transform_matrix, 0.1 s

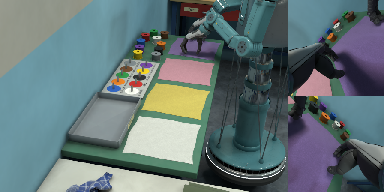R 351 -150 23, 0 0 -100, 100 -9 0, 47, tips 15 16 124, 21 77 125, 4 78 125. L 368 44 24, 0 0 -100, -100 9 0, 47, tips 15 -16 124, 21 -78 125, 4 -78 125. Base. Camera 238 2116 917, 16 -85 -49, -98 -19 2
right matrix: 0.088 0.996 -0.002 0.351 0.996 -0.088 -0.002 -0.150 -0.002 -0.002 -1.000 0.023; gripper: 0.047; thumb: 0.015 0.016 0.124; index: 0.021 0.077 0.125; middle: 0.004 0.078 0.125
left matrix: -0.090 -0.996 0.000 0.368 -0.996 0.090 0.004 0.044 -0.004 0.001 -1.000 0.024; gripper: 0.047; thumb: 0.015 -0.016 0.124; index: 0.021 -0.078 0.125; middle: 0.004 -0.078 0.125
base: 0.000 0.000 0.000

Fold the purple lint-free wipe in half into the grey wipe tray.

right matrix: 0.096 0.995 -0.002 0.351 0.995 -0.096 -0.002 -0.150 -0.002 -0.002 -1.000 0.017; index: 0.021 0.078 0.125
left matrix: -0.090 -0.996 0.000 0.368 -0.996 0.090 0.004 0.044 -0.004 0.001 -1.000 0.018
